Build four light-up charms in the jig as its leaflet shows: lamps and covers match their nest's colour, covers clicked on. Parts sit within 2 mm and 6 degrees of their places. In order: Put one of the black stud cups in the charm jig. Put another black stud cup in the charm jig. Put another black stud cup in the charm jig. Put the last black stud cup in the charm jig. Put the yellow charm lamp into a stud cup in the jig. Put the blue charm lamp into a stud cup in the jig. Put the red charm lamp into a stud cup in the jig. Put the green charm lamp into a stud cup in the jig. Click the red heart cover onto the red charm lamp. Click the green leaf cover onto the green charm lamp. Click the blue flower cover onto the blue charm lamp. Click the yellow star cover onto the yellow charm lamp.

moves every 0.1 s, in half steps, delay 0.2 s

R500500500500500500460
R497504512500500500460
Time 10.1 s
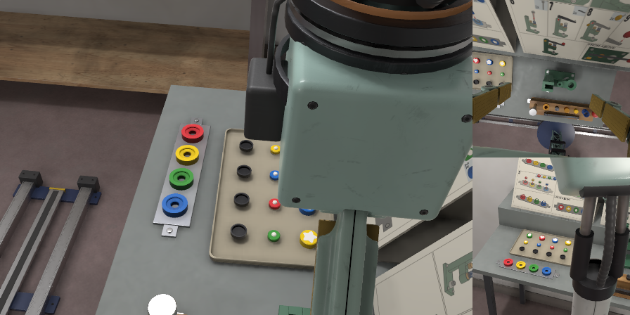C544 R522584303500600500491500400176e425433291

R495510528500500500460
R492518551500500500460
R488526569500500500460
R484532589500500500460
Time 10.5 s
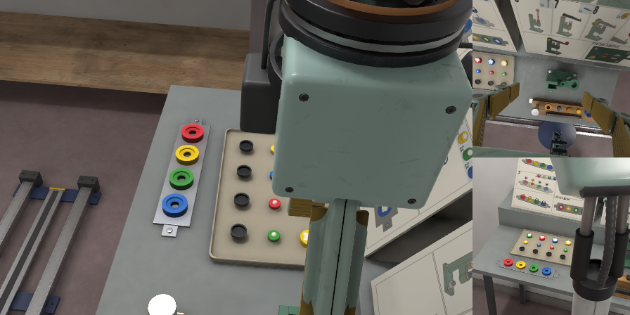C544 R521585307500600500491500400140e425433293

R483538603500500500460
R480536613500500500460
R481530618503500499460
R480534615503500499460
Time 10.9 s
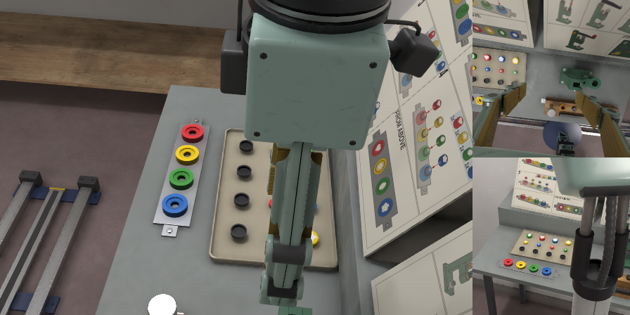C544 R517593326500600499490499400113e426436303

R481548607503500499460
R485568598503498499461
R485582587
R487598573
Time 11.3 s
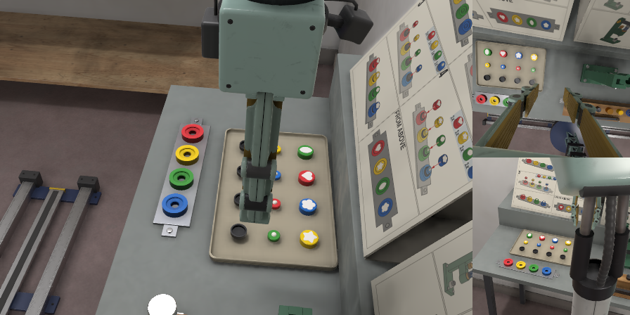C544 R513601350500600498490498400056e427440317

R490608559504500500500
R493604543
R495596528
R496578516
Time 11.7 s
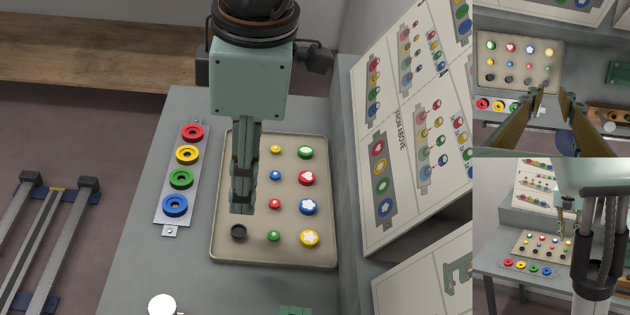C544 R510622365499600498491498400038e434452330

R500562506
R500542500
R503528499
R503514499
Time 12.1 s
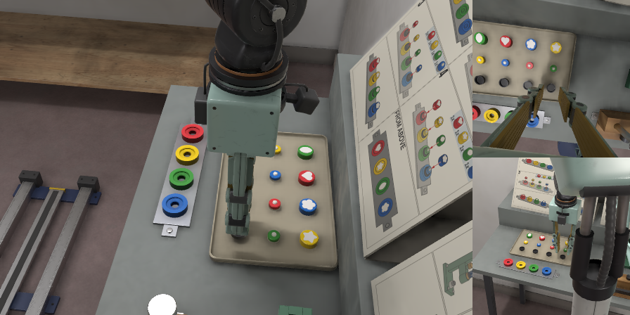C544 R509638368499600499491499400038e441462335

hold
R498500499
hold
hold
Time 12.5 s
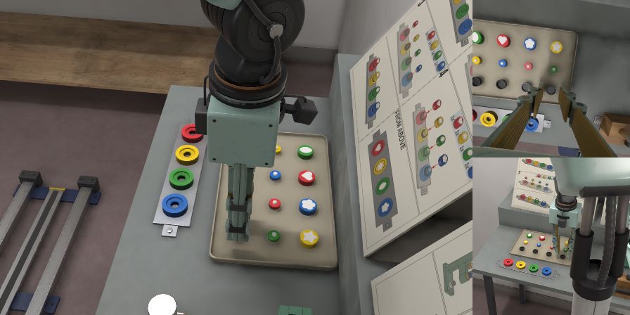C544 R509640368500600500491500400038e442464336

R500506500
R500514500
R502518501
R502514501
